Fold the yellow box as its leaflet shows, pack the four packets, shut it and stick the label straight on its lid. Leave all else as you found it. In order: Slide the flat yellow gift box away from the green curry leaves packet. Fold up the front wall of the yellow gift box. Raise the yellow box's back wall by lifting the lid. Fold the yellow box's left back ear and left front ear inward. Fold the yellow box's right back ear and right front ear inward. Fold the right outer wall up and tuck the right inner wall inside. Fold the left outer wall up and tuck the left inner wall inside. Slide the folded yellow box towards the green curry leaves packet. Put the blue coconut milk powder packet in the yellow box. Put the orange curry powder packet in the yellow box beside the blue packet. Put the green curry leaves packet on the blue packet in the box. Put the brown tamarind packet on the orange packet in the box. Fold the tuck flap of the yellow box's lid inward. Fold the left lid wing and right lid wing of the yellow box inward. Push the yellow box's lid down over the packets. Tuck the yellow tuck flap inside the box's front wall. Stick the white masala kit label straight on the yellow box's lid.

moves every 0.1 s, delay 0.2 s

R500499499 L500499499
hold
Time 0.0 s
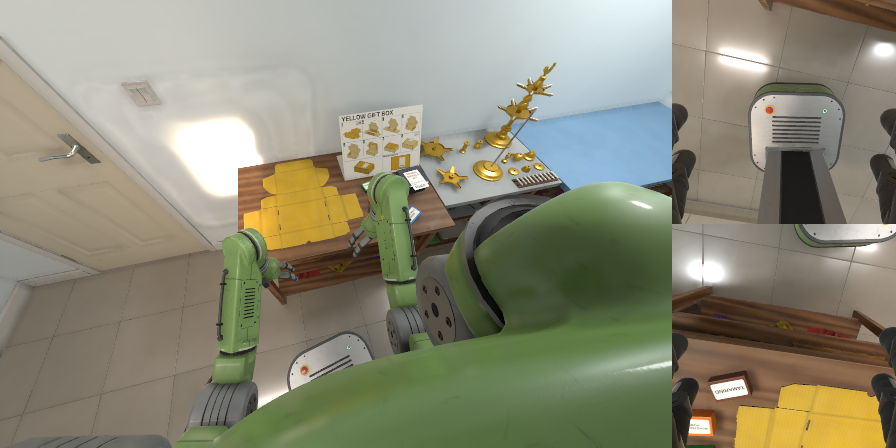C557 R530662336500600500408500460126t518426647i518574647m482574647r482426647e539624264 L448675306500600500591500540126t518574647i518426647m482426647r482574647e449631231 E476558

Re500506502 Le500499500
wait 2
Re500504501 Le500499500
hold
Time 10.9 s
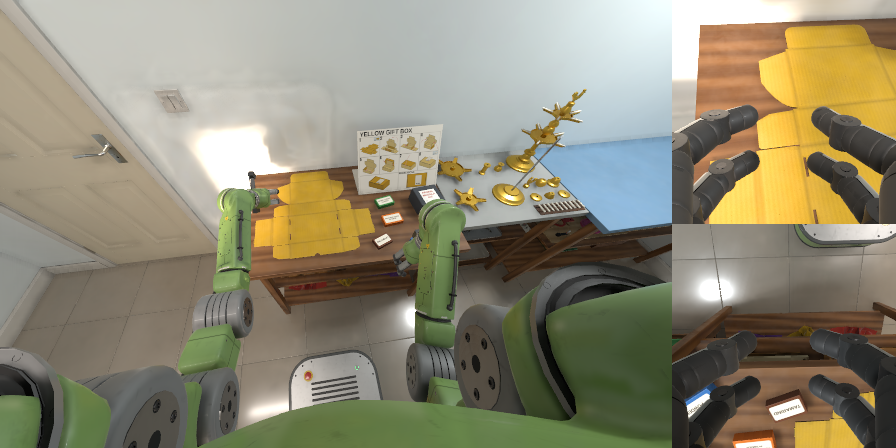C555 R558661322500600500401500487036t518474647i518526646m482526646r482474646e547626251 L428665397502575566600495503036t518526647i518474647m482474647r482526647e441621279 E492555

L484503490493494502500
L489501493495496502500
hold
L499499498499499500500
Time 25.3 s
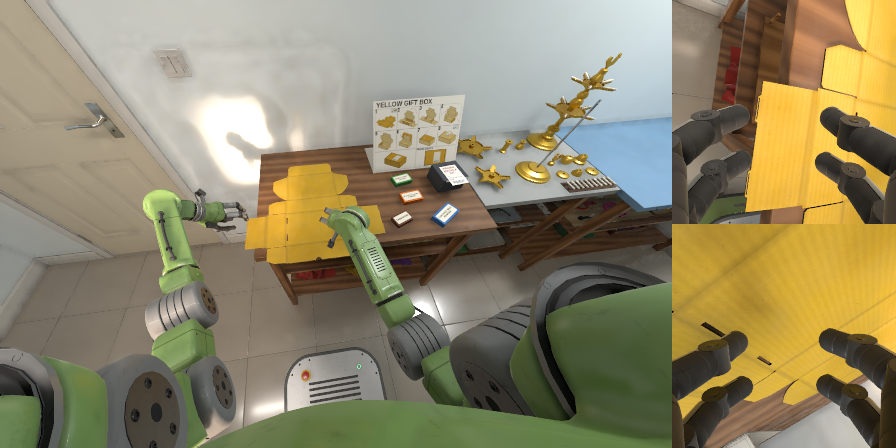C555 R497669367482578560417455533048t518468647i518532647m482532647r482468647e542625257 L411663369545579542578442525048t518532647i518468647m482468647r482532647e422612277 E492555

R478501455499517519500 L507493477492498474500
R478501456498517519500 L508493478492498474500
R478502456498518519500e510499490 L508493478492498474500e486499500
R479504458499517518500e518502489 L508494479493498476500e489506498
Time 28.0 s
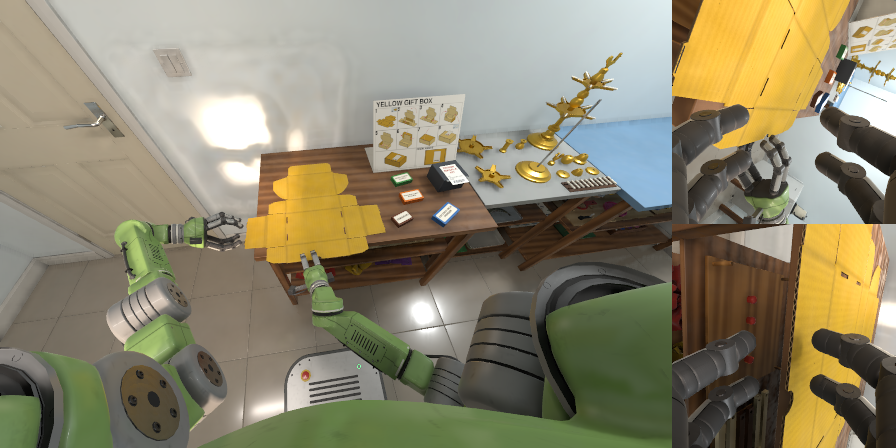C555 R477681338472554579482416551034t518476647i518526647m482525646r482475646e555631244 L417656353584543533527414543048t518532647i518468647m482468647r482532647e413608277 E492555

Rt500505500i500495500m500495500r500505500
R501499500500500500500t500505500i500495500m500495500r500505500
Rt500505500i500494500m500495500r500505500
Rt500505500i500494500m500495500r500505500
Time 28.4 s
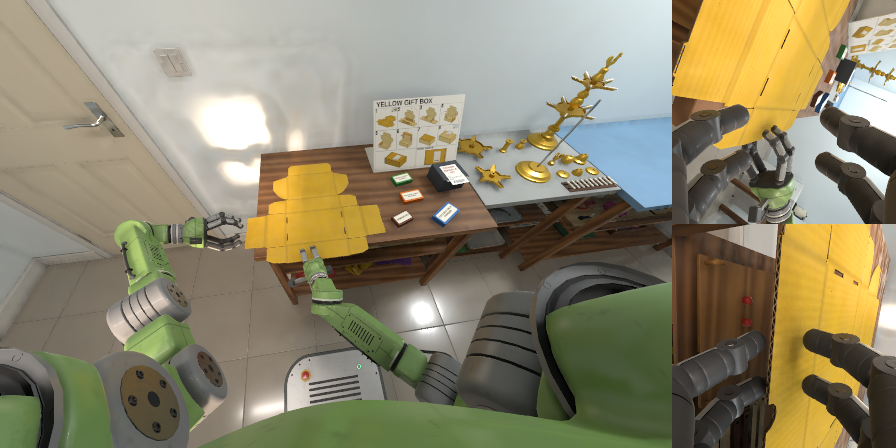C555 R476682341472555579482416552022t518482646i518520647m482519646r482481646e553631245 L417656353584543533527414543048t518532647i518468647m482468647r482532647e413608277 E492555

Rt500505500i500494500m500495500r500505500
Rt500505500i500494500m500495500r500505500
Rt500505500i500494500m500495500r500505500
Rt500505500i500494500m500495500r500505500
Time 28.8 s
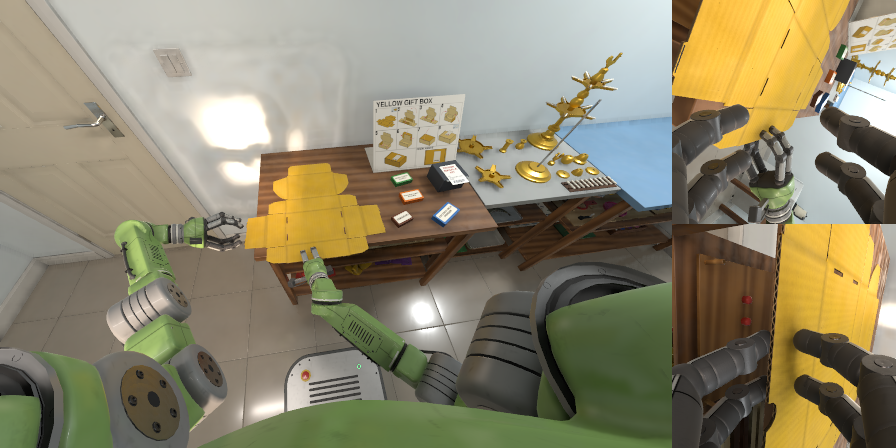C555 R476681341472555579482416552009t518488647i518513647m482513647r482487647e553631245 L417656353584543533527414543048t518532647i518468647m482468647r482532647e413608277 E492555

Rt500499500i500499499m500495500r500505500
Rt500502499i500496498m500498499r500501499
Rt500511495i500484493m500487494r500513494
Rt500520490i500474486m500475486r500525486
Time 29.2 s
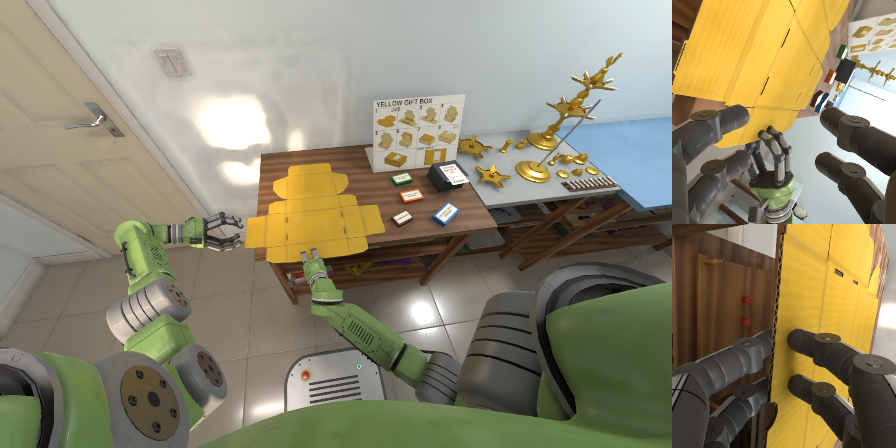C555 R476681341472555579482416552005t518489647i518510647m482510647r482490647e553631245 L417656353584543533527414543048t518532647i518468647m482468647r482532647e413608277 E492555

Rt500525486i500467479m500468480r500532479
R503494495497499499500r500531480
R508482488493497498500t500522487i500467479
R511470483490494497500
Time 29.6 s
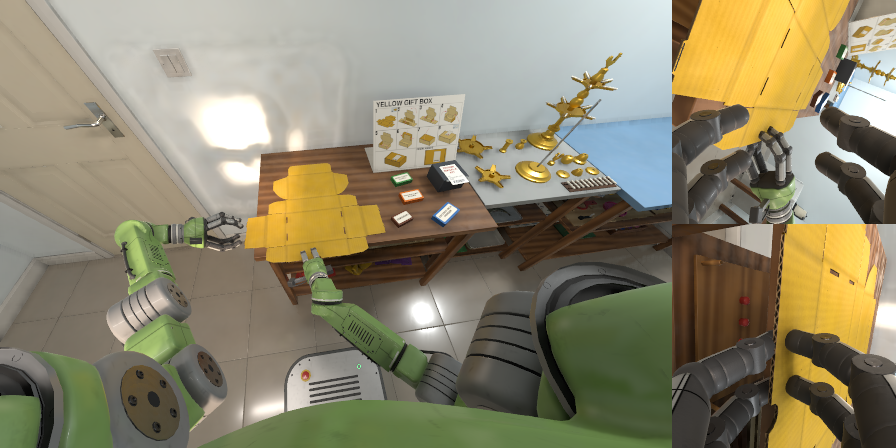C555 R477679340471556577481417553000t518494646i518508646m482507646r482492646e553630245 L417656353584543533527414543048t518532647i518468647m482468647r482532647e413608277 E492555

R512462481489493497500e511482487
R512457479489492496500e509488488
R513454478489491496500e505495490 Le500499500
R513453478489491496500 L503506501
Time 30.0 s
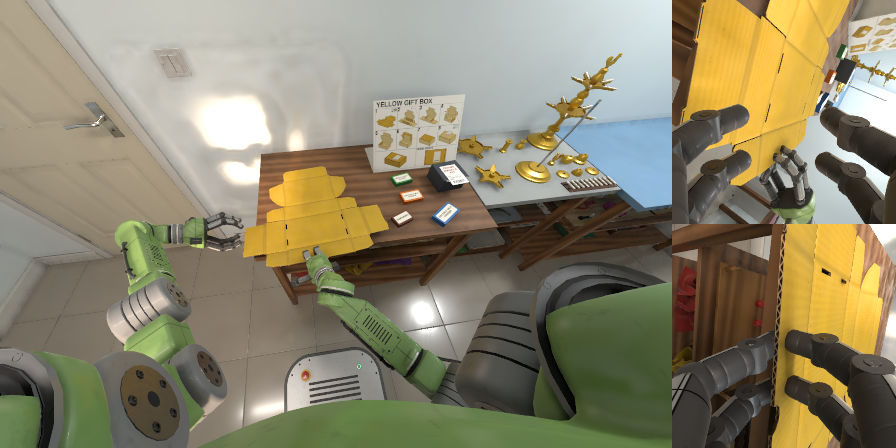C555 R481666333467567567474425561000t518494646i518507646m482507646r482493645e559624239 L417656353584543533527414543048t518532647i518468647m482468647r482532647e413609277 E492555

R514454478489490495500 L507517503
R514453479488490495500 L510526504501500499500
R513453479488491495500 L511529505
R513453478489491495500 L509522504
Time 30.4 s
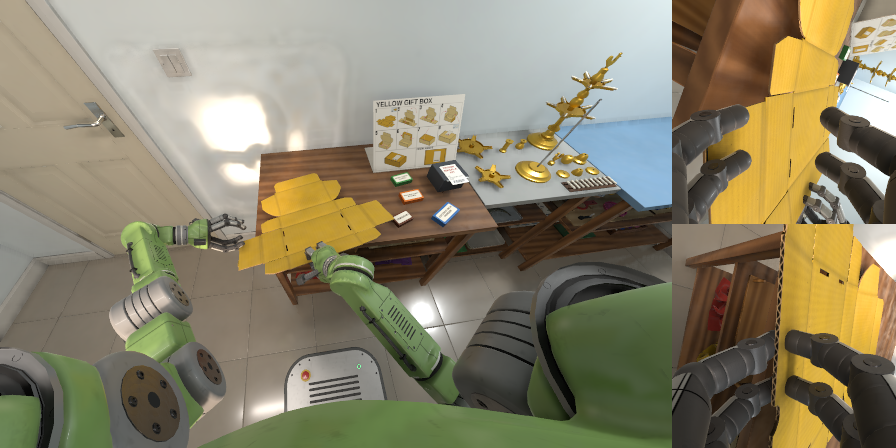C555 R487644322462579548460439568000t518494646i518507646m482507646r482493645e559618236 L419664355585541533526413543048t518532647i518468647m482468647r482532647e413610278 E492555

R514454478489491496500 L505510501
R512463483491492497500
R507481491i500469481m500471481
hold
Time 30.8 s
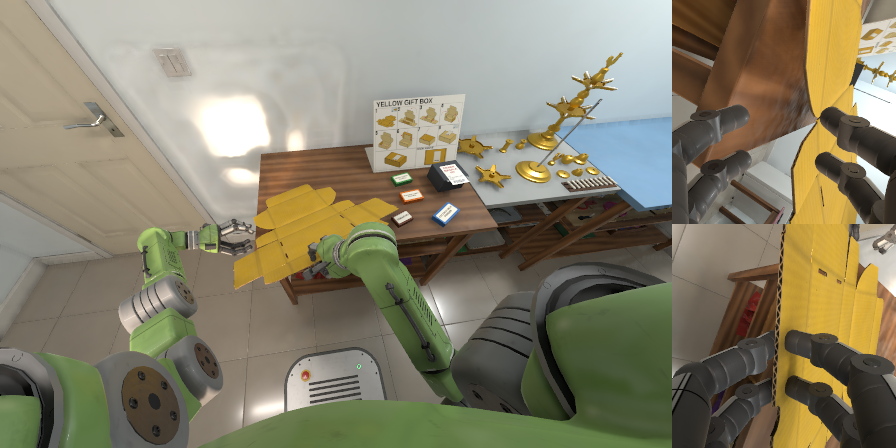C555 R491627314461586534449450570000t518494646i518507646m482507646r482493645e555612238 L421668355585542533526413542048t518532647i518468647m482468647r482532647e413613280 E492555

R501500499499500499500
hold
hold
L511499505t500495500i500505500m500506500r500495500e506506501
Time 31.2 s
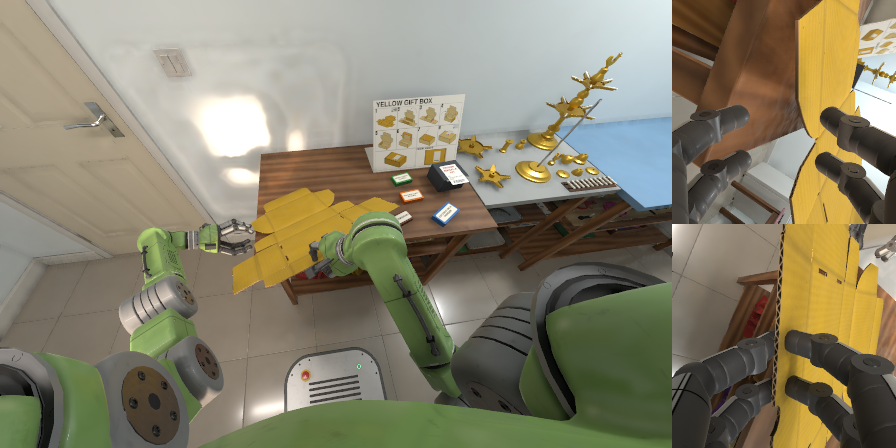C555 R491627314462586533449451570000t518494646i518507646m482507646r482493645e554611239 L421668355585542533526413543048t518532647i518468647m482468647r482532647e414613280 E492555

R501499499499500499500 L522499512e512510502
Re497499503 L528498515500501500500t500495500i500505500m500506500r500495500e514508504
L527497514t500495500i500505500m500506500r500495500
L526498514t500495500i500505500m500506500r500495500
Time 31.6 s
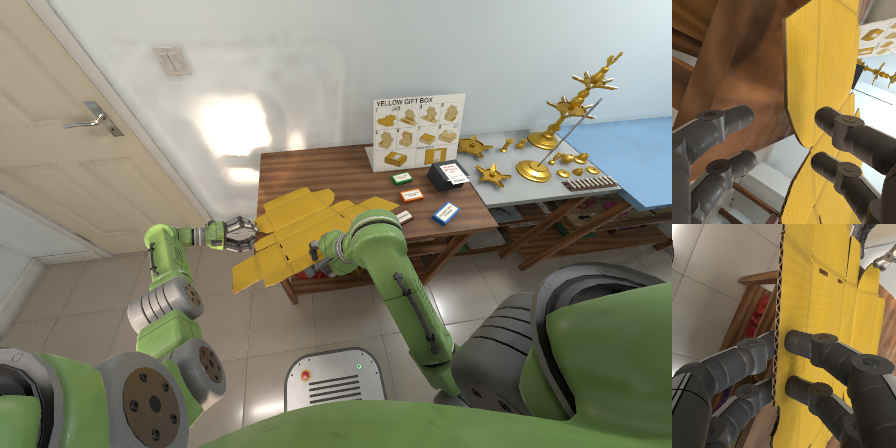C555 R491626314462587532449451571000t518494646i518507646m482507646r482493645e554611240 L430667360585542532527413542037t518526647i518473647m482474647r482527647e418615280 E492555

L526498514500500500500t500495500i500505500m500506500r500495500
L526498514t500495500i500505500m500506500r500495500
L524499513t500495500i500505500m500506500r500495500
L516499508t500495500i500505500m500506500r500495500
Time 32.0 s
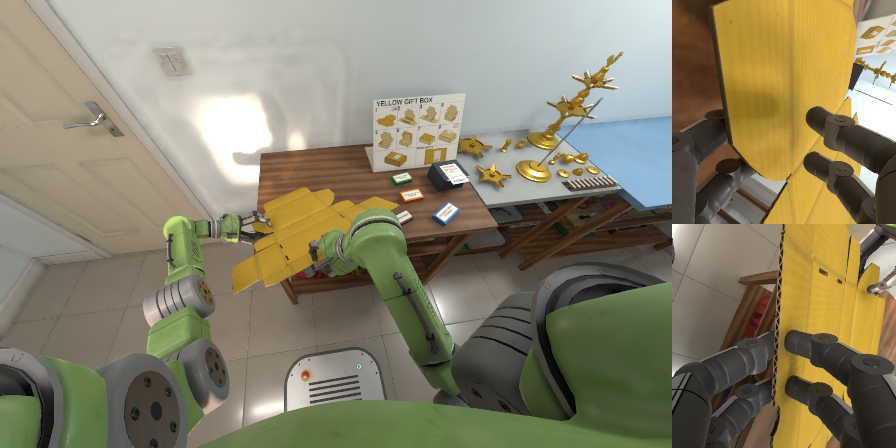C555 R491626314462587532449451571000t518494646i518507646m482507646r482493645e554611240 L439667366585542532527414543026t518521647i518478647m482481647r482521647e422615283 E492555

Lt500495500i500499500m500506500r500495500
Lt500495500i500499500m500506500r500495500
Lt500495500m500506500r500494500
R500500499 Lt500495500m500506500r500494500
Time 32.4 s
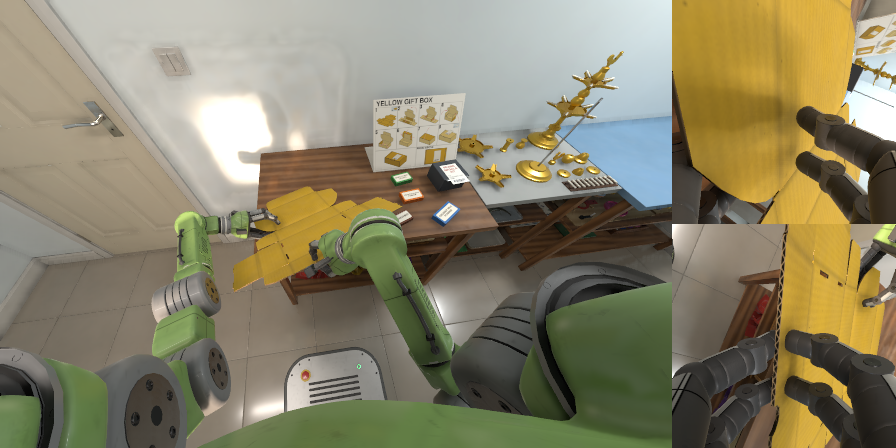C555 R491626314462587533449451571000t518494646i518507646m482507645r482493645e554611239 L443667368585542532527414543017t518513647i518480647m482488647r482515647e424615283 E492555

Lt500495500m500507499r500494500
R501500499500499500500 Lt500495500m500502499r500494500
Lt500495500r500499500
Lt500492496i500513496m500515493r500487494
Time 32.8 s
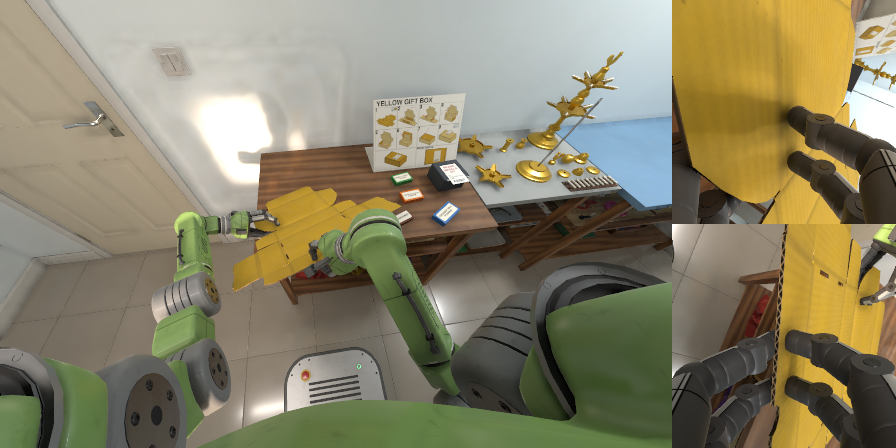C555 R491626314462587533449451570000t518494646i518507646m482507645r482493645e554611239 L443667368585542532527413543012t518508647i518480647m482492648r482510647e424615283 E492555

Lt500485491i500526489m500529484r500476486
Lt500479486i500531483m500537475r500468479
R500503499499499499500 L500499499501501501500t500481488i500523488
R499519502498500499500 L499498503509502506500
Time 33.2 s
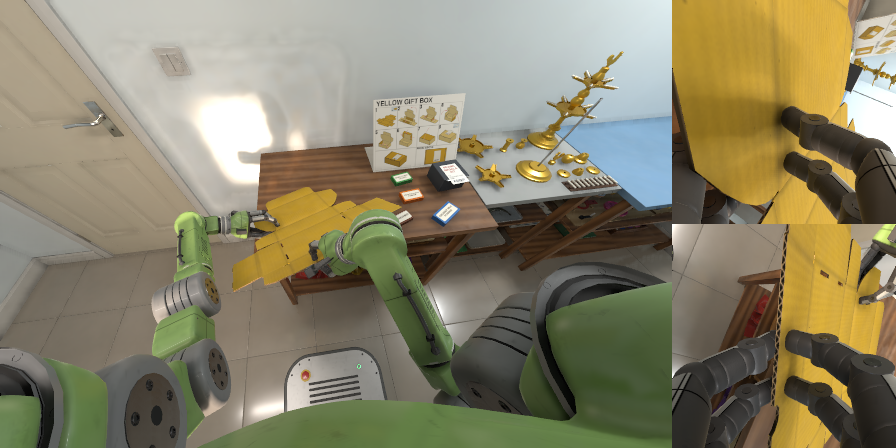C555 R491626314462587533449451570000t518494646i518508646m482506645r482493645e554611239 L443667368585542532526413542000t518504645i518489644m482492647r482507646e424616283 E492555

R498536506496501499500 L499498506517503511500t500483490i500522489m500536476
R498546509496502499500 L500497507521504513500m500535478r500471481
R497549510496503500500i500470482m500474483r500531481 L502497506521504513500m500535477
R496549510496503500500 L502497506521504512500m500536476r500474483
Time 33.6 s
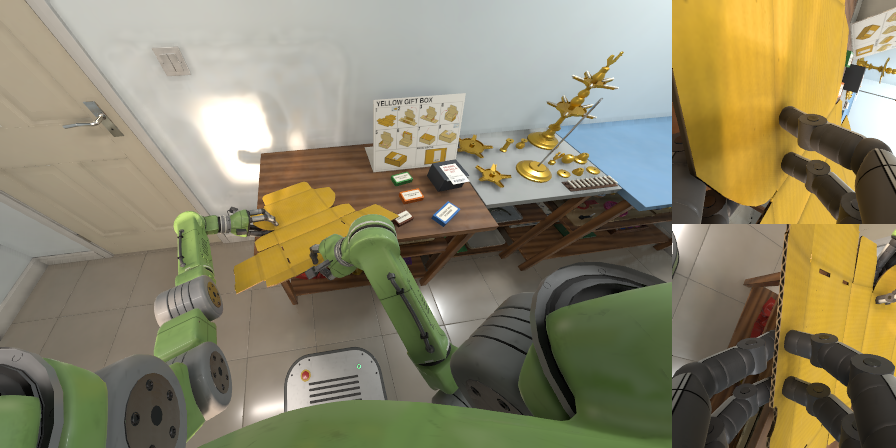C555 R491639316463588529450455574000t518494646i518507645m482505645r482491646e554614239 L442667371581544539538410523000t519503644i518489644m482491648r482504645e426618281 E492555

R497549510496502499500 L501498506521504512500
R497548510496502499500r500532480 L500497506521504512500m500538475r500477486
R496545511495503499500 L500498505521504512500
R492530519488505495500i500472484 L502496502520504511500
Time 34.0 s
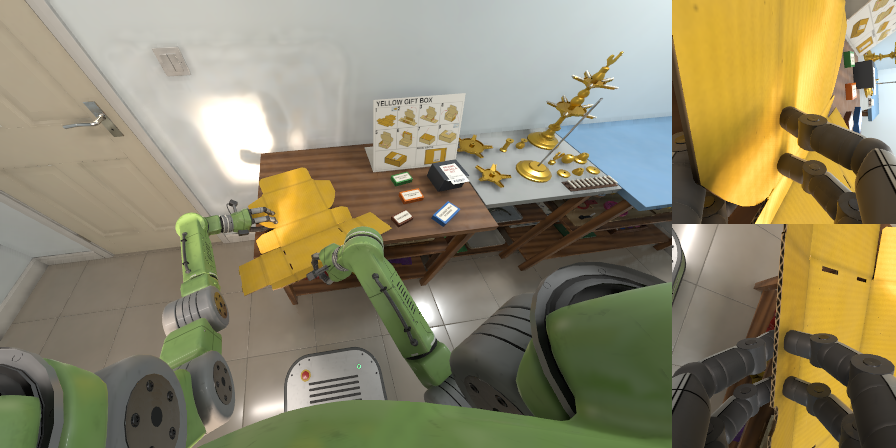C555 R490661320464590523453461579000t518493646i518506645m482505645r482492645e552620241 L441665376574544551556418488000t519503644i518489644m482490648r482503644e428622277 E492555

R487513528480506490500 L505495498519503510500
R485502533475506486500 L505494496517503508500t500484491m500538474r500476485
R485500533474505485500i500472483r500529483 L505494495515503507500
R487503529476505485500i500471481m500472482 L506495494512503505500
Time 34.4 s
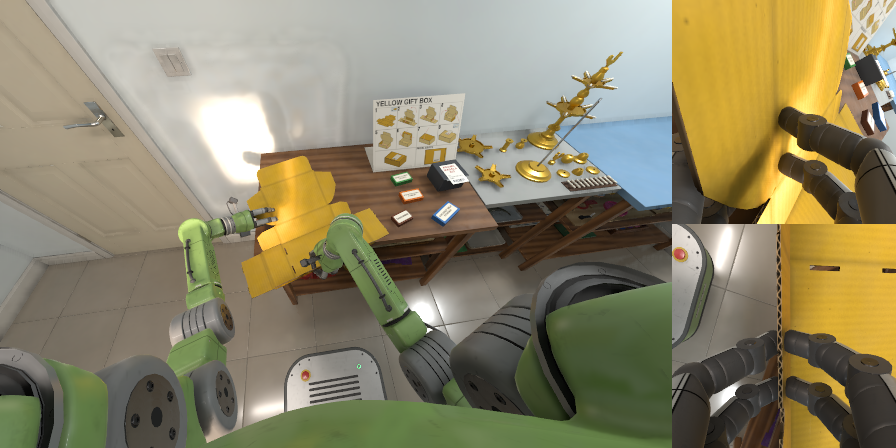C555 R485668331479598497456493589000t518494645i518506646m482506645r482494644e539617263 L442662376571537560564432465000t519502644i518488644m482490648r482504645e431627272 E492555

R489506524478504486500 L506495494509503504500
R491506518482503489500 L506494491510503505500t499486492m500539473
R496502509492502495500i500469480m500471481 L509491484515504507500
R501497499504501502500 L513489477521506509500
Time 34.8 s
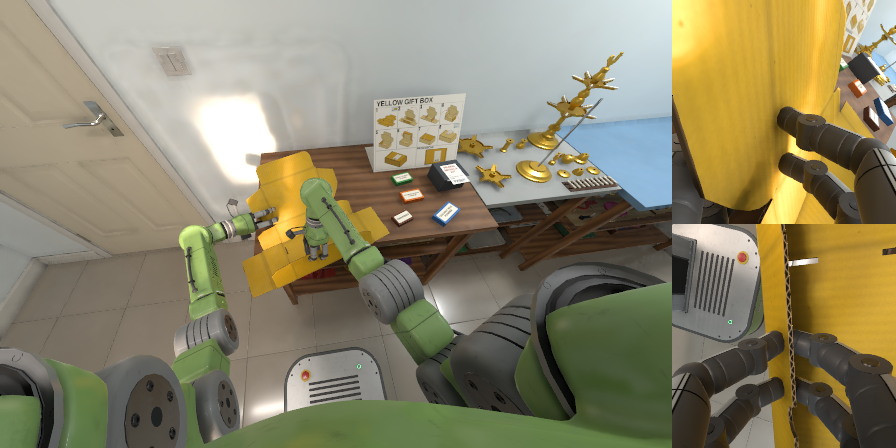C555 R482670338495595469462527588000t518495645i518507647m482507646r482494644e523604290 L443660374571532563567441454000t519502644i518488644m482491648r482503644e434629266 E492555

R506492490515500509500 L516488472526508511500
R509490484522499513500 L518489469527509512500
R510492482526499515500 L519493468525510512500
R509495482529499516500i500468479m500469480r500527484 L518496468523511511500t500486492m500539472
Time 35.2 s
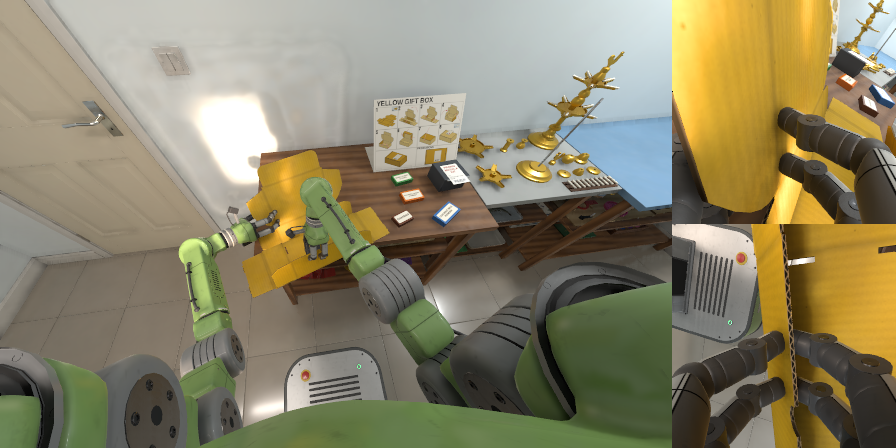C555 R483668335487598484460509591000t518495645i518507647m482507646r482494644e530609278 L448654364573518566568471432000t518502644i518488644m482491648r482503644e439634255 E492555

R508497483530500517500 L517499470520512510500
R508499483530500517500 L517503470518513510500
R508501484529501517500 L518506470517514511500i500520491m500540471r500477486
R507502486528501516500 L519510469517516512500
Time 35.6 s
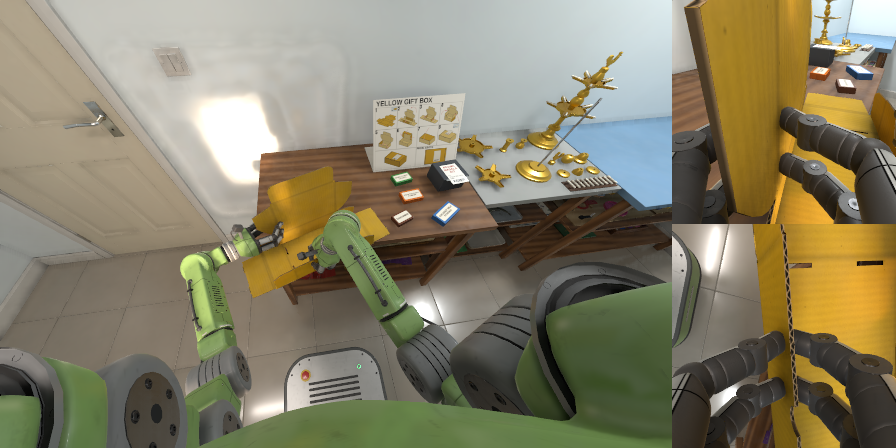C555 R486667330465591524463463585000t518495645i518508647m482507646r482494644e547619249 L454653352581510558558505419000t519503644i518490643m482490648r482503644e442636249 E492555

R504502491525502514500 L520517467516519514500t500484491i500517492r500478486
R501502495519502511500t500519490m500468479r500527485 L520523467515520516500
R499500499511501507500 L517525474514516515500i500514494r500479487
R495498502502501502500 L511519486508509509500t500481489i500512495r500480487
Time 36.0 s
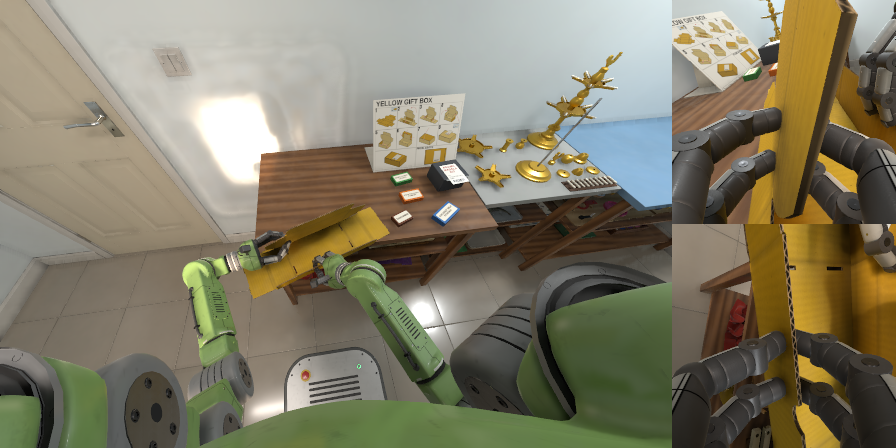C555 R488668326452571552474432569000t518496644i518508647m482508647r482494644e561622229 L461659339590514541533538414000t518506645i518493643m482489648r482502644e442638248 E492555

R489495506494503498500 L502501506493502497500
R486494509487505495500 L494488523481498488500
R484494511481505493500t500517490i500466477m500466476r500526485 L490484536477497485500
R484495512477505491500i500465476r500526486 L489485542477497487500
